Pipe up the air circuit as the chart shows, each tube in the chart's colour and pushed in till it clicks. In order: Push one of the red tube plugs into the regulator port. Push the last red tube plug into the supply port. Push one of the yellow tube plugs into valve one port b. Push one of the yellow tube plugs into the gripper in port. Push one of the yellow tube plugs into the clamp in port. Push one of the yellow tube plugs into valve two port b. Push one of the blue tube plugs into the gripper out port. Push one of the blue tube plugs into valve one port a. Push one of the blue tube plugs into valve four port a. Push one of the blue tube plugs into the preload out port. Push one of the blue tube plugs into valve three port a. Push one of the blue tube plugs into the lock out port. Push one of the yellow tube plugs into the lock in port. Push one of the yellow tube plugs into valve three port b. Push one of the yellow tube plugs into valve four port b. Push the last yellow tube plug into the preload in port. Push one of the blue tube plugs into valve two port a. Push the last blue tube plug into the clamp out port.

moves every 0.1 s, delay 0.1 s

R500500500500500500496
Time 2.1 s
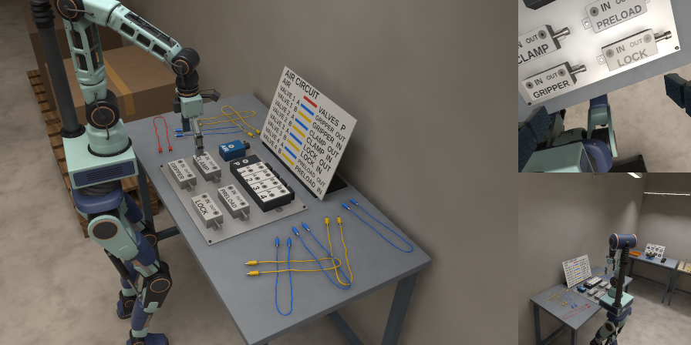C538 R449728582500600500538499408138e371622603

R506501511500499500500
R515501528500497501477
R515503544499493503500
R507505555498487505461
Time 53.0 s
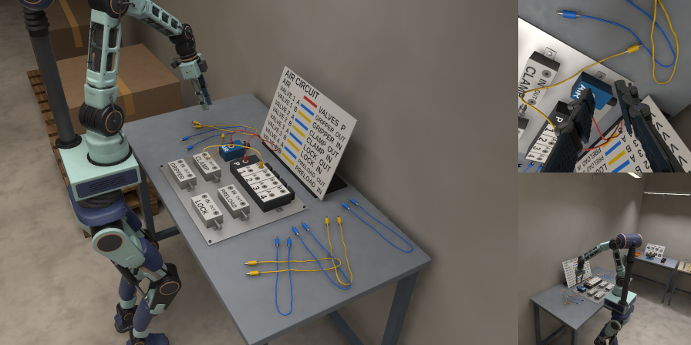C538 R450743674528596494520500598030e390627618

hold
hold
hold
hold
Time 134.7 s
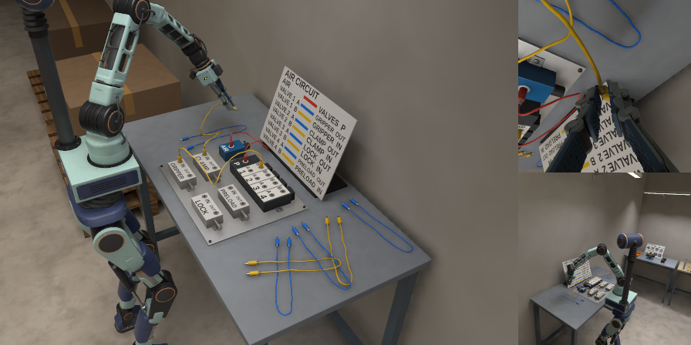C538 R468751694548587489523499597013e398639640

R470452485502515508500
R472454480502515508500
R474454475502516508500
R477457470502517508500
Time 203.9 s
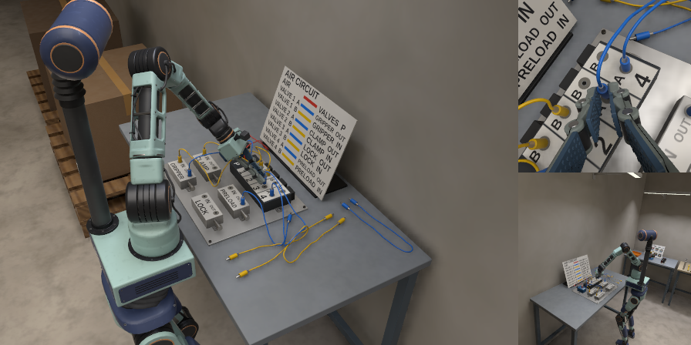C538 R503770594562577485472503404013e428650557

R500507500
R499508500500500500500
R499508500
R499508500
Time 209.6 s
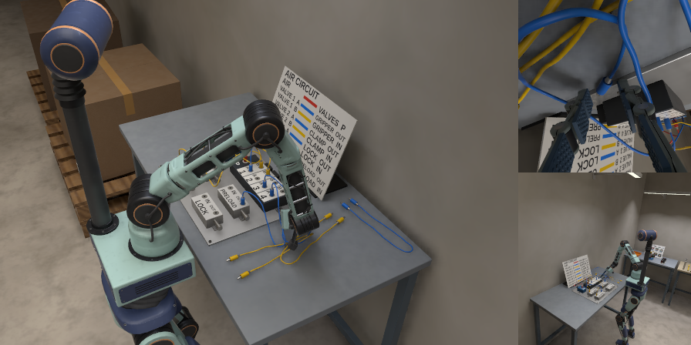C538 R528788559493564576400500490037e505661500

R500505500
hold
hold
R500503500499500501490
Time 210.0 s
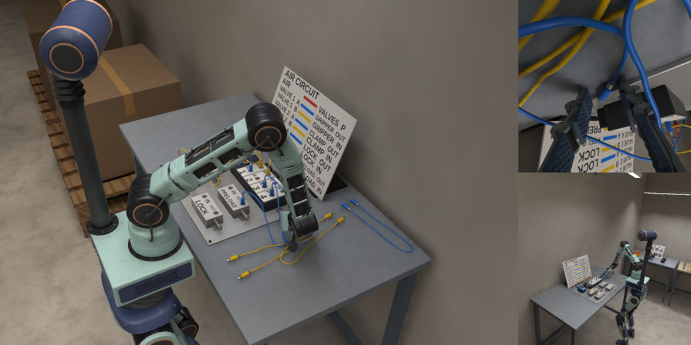C538 R528789560493564577400501490037e505661500

R500503500499500501490
R500503500499500500490
R498503499499500500468
hold
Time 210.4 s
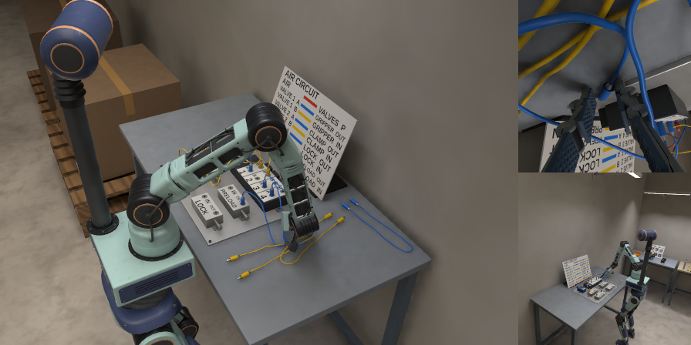C538 R528789560493564576400501490022e505661500

hold
hold
hold
R500494497498500500500
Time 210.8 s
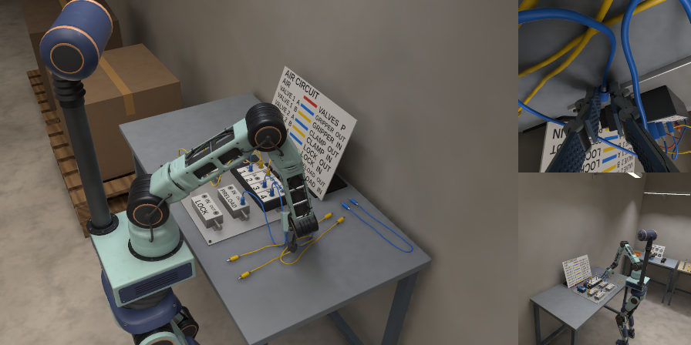C538 R529789559493564576400501491014e505661500

R502480489496499500500
R504463482491497499500
R502451480485495499500
R495447484481492498500
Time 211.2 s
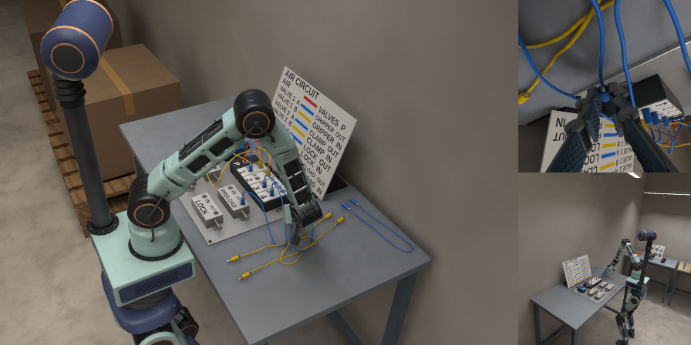C538 R530772552491576564401500486013e493647503

R486447490478490497500
R477452496476490496500
R469457501475490495500
R462464505476489494500
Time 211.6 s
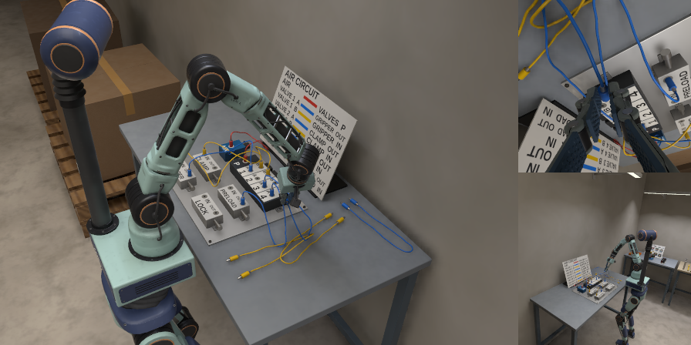C538 R521754550490592538404500474013e465630509

R458471508476488493500
R455478510475488491500
R453485511476488490500
R450489513476488490500
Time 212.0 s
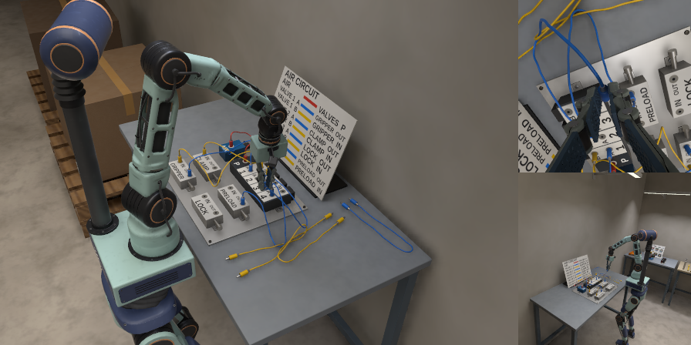C538 R502744554499600503410501457013e445625507

R450493514477488489500
R451499514479488487500
R451503513479488486500
R453511512480489486500
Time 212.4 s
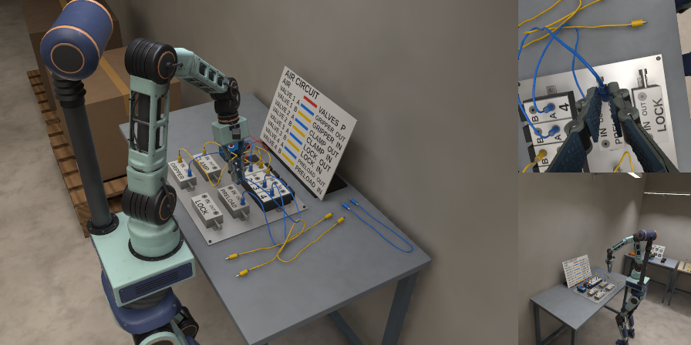C538 R478743561524592470420501440013e439625514

R454522512481489486500
R461533508484491487500
R472542503488494490500
R486543497493497494500
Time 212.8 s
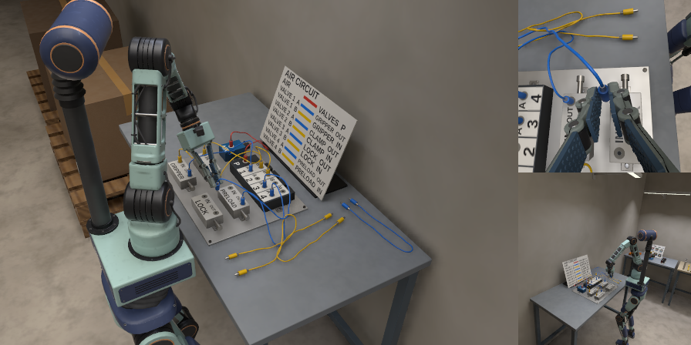C538 R463759564544577454428500431013e434635538

R498538493
R504526493
R503512496501500501500
hold
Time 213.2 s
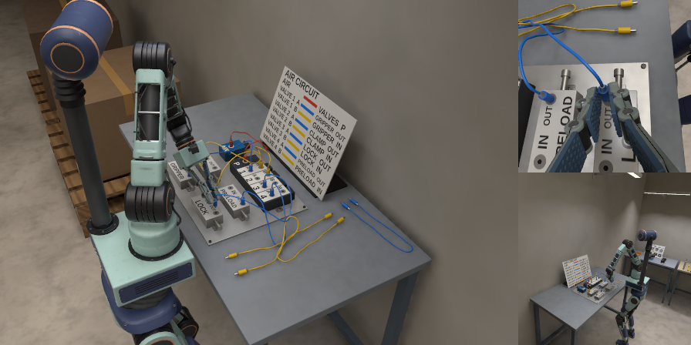C538 R464768562544577454428500431013e433640546

hold
hold
R500502500497500499500
R500504500494500498500
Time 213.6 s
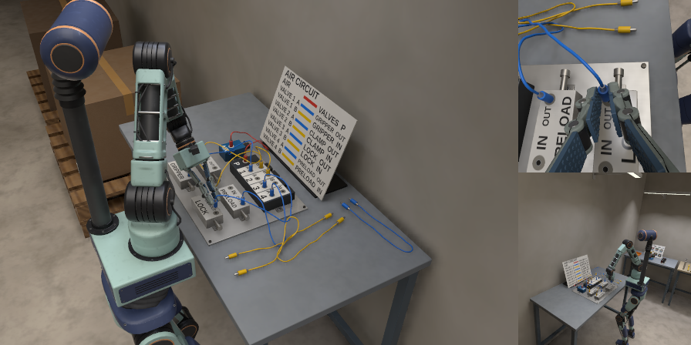C538 R464768561545576453428499431013e433641547

R501505501492500498500
R501505501493500499500
R501505500
R500505499
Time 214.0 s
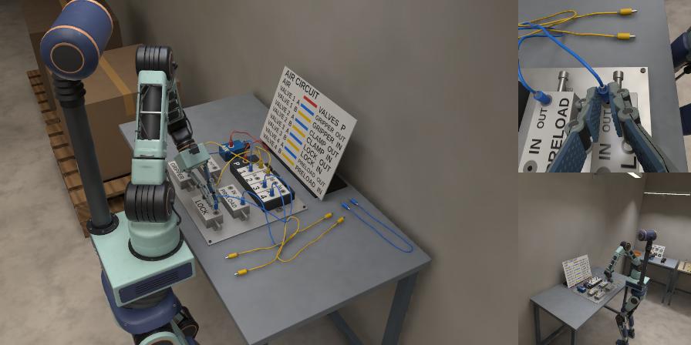C538 R464770562546570446428494431013e433646553

R500505499
R500505500
hold
R499502501
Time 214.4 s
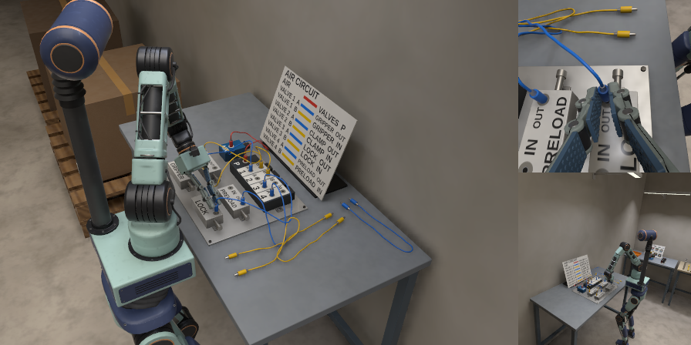C538 R464772562546571446428494431013e433647554

R498502502
hold
R498501502
R498501502
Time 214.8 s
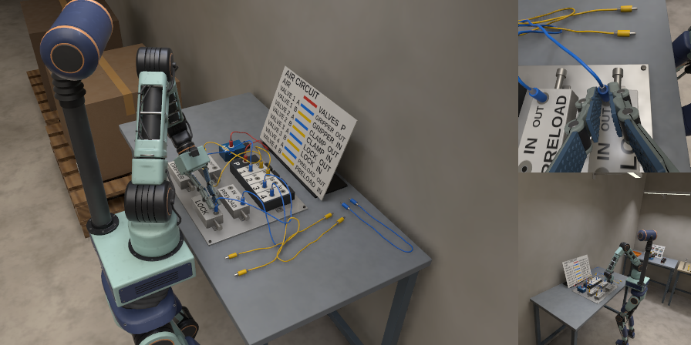C538 R464772562546570446428495431013e432648555

hold
R498502502
R498502501
R499502500
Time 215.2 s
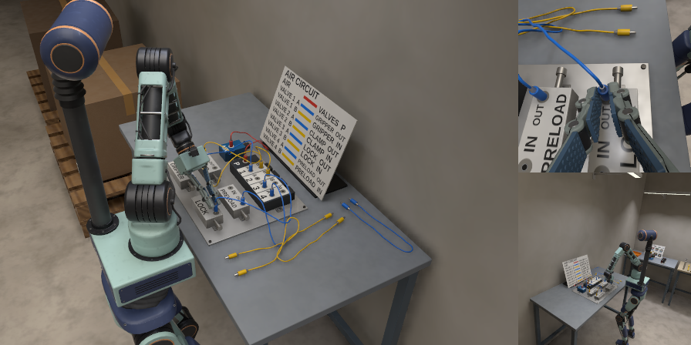C538 R463773562546570446428495431013e432648555

hold
R500501499
hold
hold
R500503500
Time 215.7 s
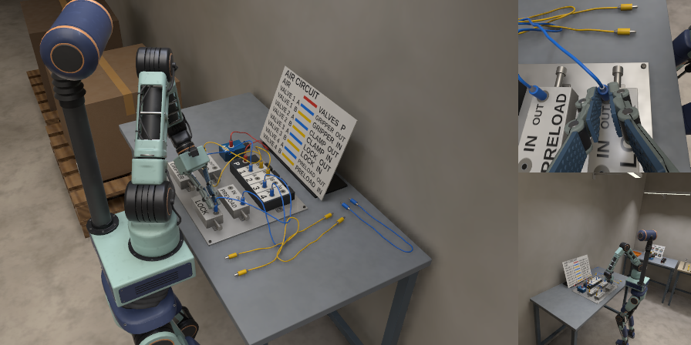C538 R463773562546571446428495431013e432648555

R500506501
R499507501
R499507501
R499508501
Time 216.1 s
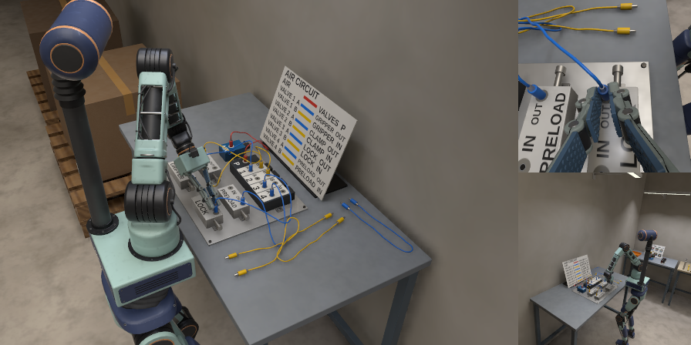C538 R463774563547569445428495431013e432649557

R499509501
R499510501
R499511501
hold
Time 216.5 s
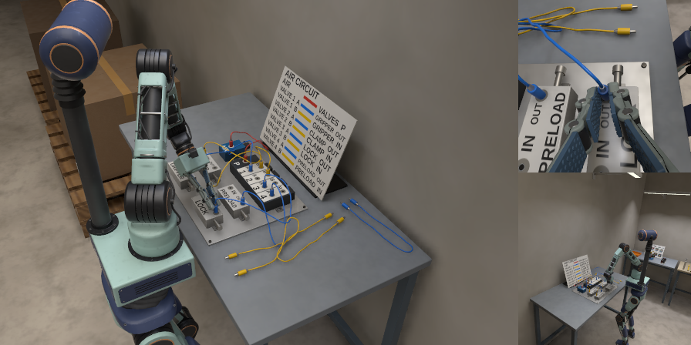C538 R463774563547569445428495431013e431650558

R500510500
R500507500
R501505500
R500503500
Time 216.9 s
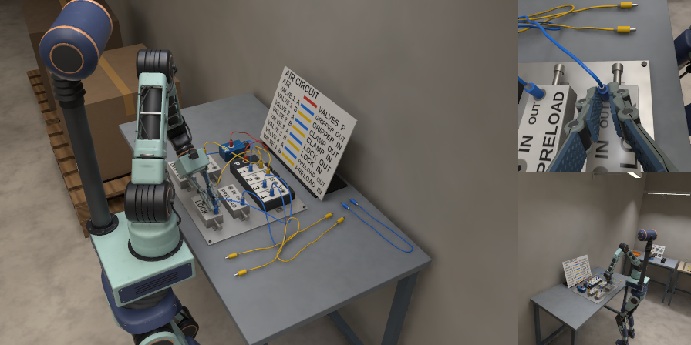C538 R463775562547569445428495431013e432650557

R500500501
R500498501
R500497501
hold
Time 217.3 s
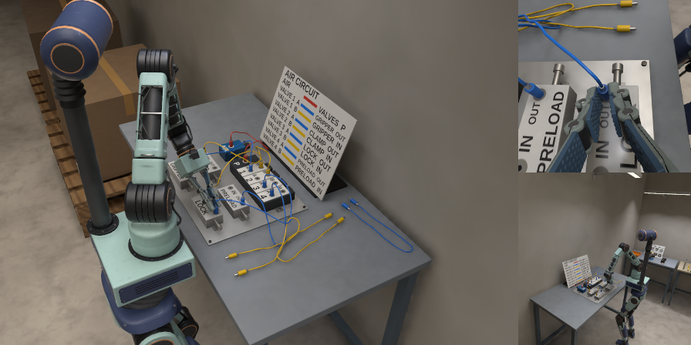C538 R464775562546571446428494431013e432649556

hold
R499497501499500499510
hold
hold
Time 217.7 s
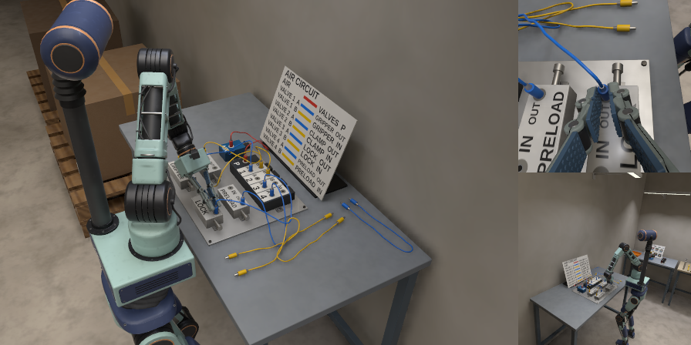C538 R463774562546570446428494431019e432649556

hold
R497495503501500500500
R491485510502500499500
R486478515502500497500
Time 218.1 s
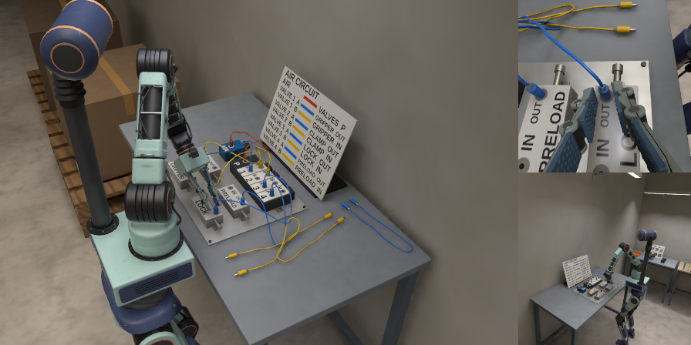C538 R462771565547571447428496431023e431647555

R484476516502500497500
R490475518503499498500
R499472519503498500500
R516474515504494505503
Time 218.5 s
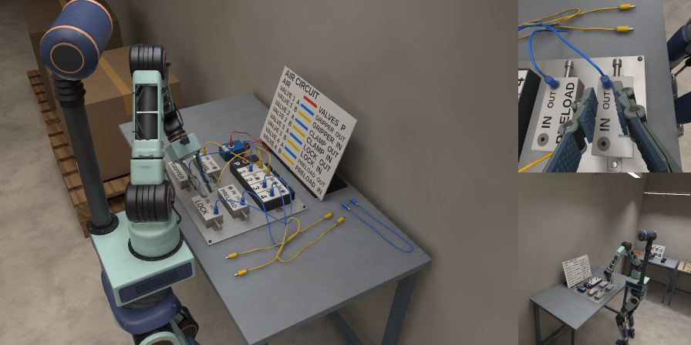C538 R457762571549571450428501430023e428643550

R538479507508487510503
R551485496512482515504
R551491485513480518500
R546495479511479519500
